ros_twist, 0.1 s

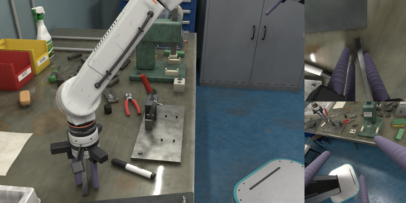R 414 -69 1051, 18 77 -61, 91 10 39, 116. L 219 873 735, 0 0 -100, 38 93 0, 38. Camera -332 1085 1283, 70 -53 -49, -60 -80 0

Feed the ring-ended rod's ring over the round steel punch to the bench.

right_twist: {linear: {x: 0.000, y: -0.001, z: 0.000}, angular: {x: 0.00, y: 0.00, z: 0.00}}
right_gripper: {position: 0.116}
left_twist: {linear: {x: -0.015, y: 0.007, z: -0.002}, angular: {x: 0.00, y: 0.00, z: 0.00}}
left_gripper: {position: 0.038}
